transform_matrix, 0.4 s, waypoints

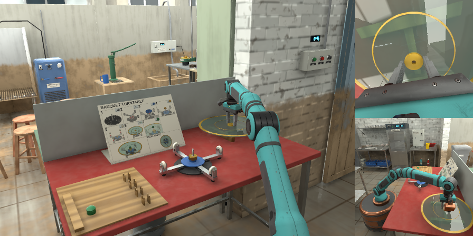R 1018 -271 64, -1 0 -100, 97 24 -1, 48. Camera -443 540 626, 91 -29 -30, -31 -95 -3
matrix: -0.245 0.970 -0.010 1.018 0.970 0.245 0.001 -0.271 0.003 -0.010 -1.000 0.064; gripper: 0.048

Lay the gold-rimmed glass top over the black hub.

matrix: -0.245 0.970 -0.002 1.017 0.970 0.245 0.000 -0.271 0.000 -0.002 -1.000 0.136; gripper: 0.031
